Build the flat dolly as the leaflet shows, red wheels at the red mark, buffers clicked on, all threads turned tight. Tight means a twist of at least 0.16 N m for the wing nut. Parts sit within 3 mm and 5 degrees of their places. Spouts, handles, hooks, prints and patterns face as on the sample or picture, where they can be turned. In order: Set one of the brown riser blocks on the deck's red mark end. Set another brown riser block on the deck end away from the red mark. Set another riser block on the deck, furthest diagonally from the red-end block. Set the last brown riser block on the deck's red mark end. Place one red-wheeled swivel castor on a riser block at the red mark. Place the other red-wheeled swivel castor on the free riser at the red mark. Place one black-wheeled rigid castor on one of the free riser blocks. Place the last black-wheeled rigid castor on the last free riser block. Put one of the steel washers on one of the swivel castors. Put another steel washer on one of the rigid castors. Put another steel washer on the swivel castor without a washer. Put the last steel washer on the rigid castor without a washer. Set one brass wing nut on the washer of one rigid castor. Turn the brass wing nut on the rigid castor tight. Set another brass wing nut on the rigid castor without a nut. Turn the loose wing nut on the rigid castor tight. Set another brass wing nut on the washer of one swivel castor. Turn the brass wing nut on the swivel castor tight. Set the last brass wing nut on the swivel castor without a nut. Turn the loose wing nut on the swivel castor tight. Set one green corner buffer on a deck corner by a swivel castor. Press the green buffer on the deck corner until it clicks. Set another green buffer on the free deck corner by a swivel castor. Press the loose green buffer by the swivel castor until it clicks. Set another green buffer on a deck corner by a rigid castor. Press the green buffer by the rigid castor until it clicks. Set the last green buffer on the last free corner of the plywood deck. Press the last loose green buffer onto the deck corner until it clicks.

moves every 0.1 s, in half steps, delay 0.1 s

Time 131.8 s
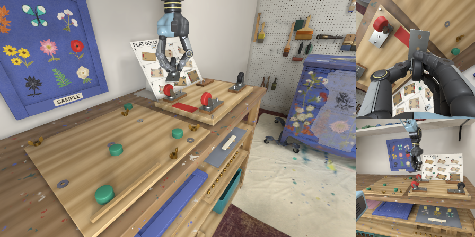C529 R496536421497600501400497501023t500478675i530502674m500525678r470513678e558405350

R573500619500528500500
R574502618500528500500
R574504618502528501500
R574510618503528500500
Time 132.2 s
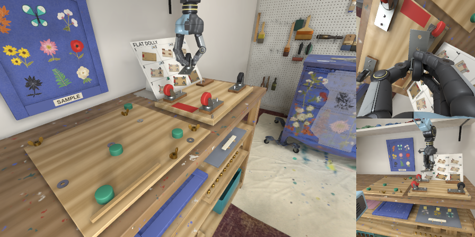C529 R511536445497600501402497521023t500478675i530502674m500525678r470513677e562412362

R573516619503530500500
R571534618502528501500
R571548618502528501500
R566560607503526500500
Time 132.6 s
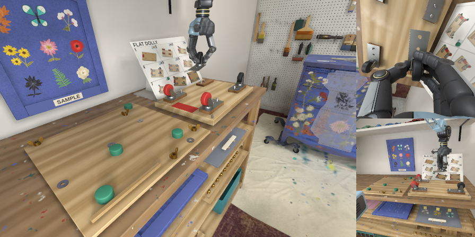C529 R526540469497600503409496541023t500478675i530502674m500525678r470513677e565424375

R554564594503522500500
R538560568502516501500
R526548547502510501500
R512532525
